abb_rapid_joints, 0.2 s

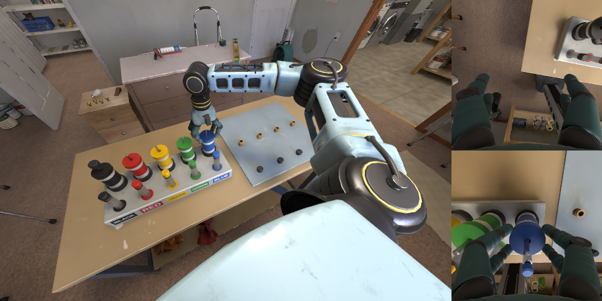R joints 96 50 -98 99 93 -87 149, 492 -220 166, 0 -1 -100, -17 -99 1, 43, tips 20 -28 130, 19 31 131, -19 33 131, -19 -31 131. L joints -16 130 20 98 -52 85 -71, 442 361 323, 0 0 -100, 0 -100 0, 112, tips 19 66 131, 19 -66 131, -19 -66 131, -19 66 131. Torso joints 717. Base. Head -35 52. Camera 115 -43 590, 50 -36 -79, -58 -81 0
T_ROB_R: MoveAbsJ [96.3,49.9,-97.6,98.9,93.2,-87.0,148.6], vmax, fine, tool0;
T_ROB_R: g_MoveTo 43.1;
T_ROB_R: Set_thumb [20.0,-28.4,130.2];
T_ROB_R: Set_index [18.6,30.9,130.8];
T_ROB_R: Set_middle [-18.6,33.3,130.8];
T_ROB_R: Set_ring [-18.6,-31.3,130.8];
T_ROB_L: MoveAbsJ [-15.5,129.9,19.9,98.3,-52.1,84.8,-70.9], vmax, fine, tool0;
T_ROB_L: g_MoveTo 111.7;
T_ROB_L: Set_thumb [18.6,66.1,131.0];
T_ROB_L: Set_index [18.6,-66.1,131.0];
T_ROB_L: Set_middle [-18.6,-66.1,131.0];
T_ROB_L: Set_ring [-18.6,66.1,131.0];
Set_torso [717.3];
Set_base [0.0,0.0,0.0];
Set_head [-35.5,51.9];

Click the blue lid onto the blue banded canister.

T_ROB_R: MoveAbsJ [96.7,50.2,-97.4,99.3,93.4,-87.4,148.7], vmax, fine, tool0;
T_ROB_R: g_MoveTo 69.3;
T_ROB_R: Set_thumb [19.0,-44.4,130.2];
T_ROB_R: Set_index [18.6,43.9,130.8];
T_ROB_R: Set_middle [-18.6,46.3,130.9];
T_ROB_R: Set_ring [-18.6,-45.3,130.8];
T_ROB_L: MoveAbsJ [-15.4,129.9,19.8,98.4,-52.1,84.8,-70.8], vmax, fine, tool0;
Set_base [0.1,0.0,0.0];
